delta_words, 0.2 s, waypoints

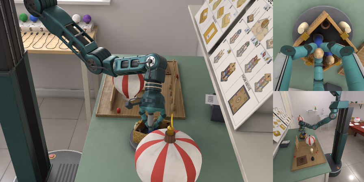R 63 739 897, 1 100 2, 17 -2 99, 8, tips 0 -12 150, 10 6 151, -11 6 151. Base. Camera 838, 0 54 84, 100 -1 0

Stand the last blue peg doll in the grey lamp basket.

R right 1 down 5 away 1 tipaway 0 close 8t500517490i482483485m518483485 B500500500
